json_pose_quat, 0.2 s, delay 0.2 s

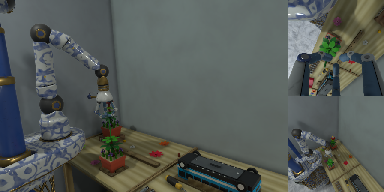R 263 -169 291, 0 0 -100, 97 -23 0, 21, tips 0 -19 133, 16 10 133, -16 10 133. Base. Camera -552 -942 599, 83 53 -18, 53 -85 -6
{"arm": {"position": [0.263, -0.169, 0.291], "rotation": [0.001, 0.783, 0.622, -0.001], "gripper": 0.021, "thumb": [0.000, -0.019, 0.133], "index": [0.016, 0.010, 0.133], "middle": [-0.016, 0.010, 0.133]}, "base": [0.000, 0.000, 0.000]}

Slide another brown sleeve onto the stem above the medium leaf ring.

{"arm": {"position": [0.306, -0.086, 0.256], "rotation": [0.000, 0.770, 0.638, 0.000], "gripper": 0.022, "index": [0.016, 0.010, 0.132], "middle": [-0.016, 0.010, 0.132]}}
